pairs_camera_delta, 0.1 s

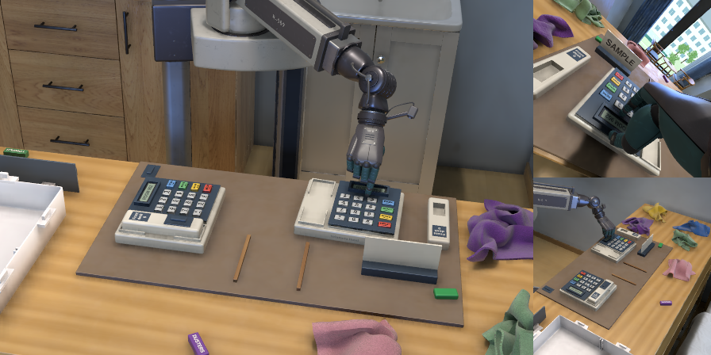R 230 19 1757, -3 84 55, -22 53 -82, 13, tips 16 22 122, 15 67 123, 7 33 70, -8 29 64, -17 31 57. Base. Camera 1025, 3 -84 -54

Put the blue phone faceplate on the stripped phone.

position x=+0 y=+0 z=+0 grip=+1 thumb thumb_x=+0 thumb_y=-1 thumb_z=+0 index index_x=+0 index_y=+1 index_z=+0 middle middle_x=+0 middle_y=+0 middle_z=+1 ring ring_x=-1 ring_y=+0 ring_z=+0 little little_x=-1 little_y=+0 little_z=+0 | base forward=+0 left=+0 turn_left=+0.0
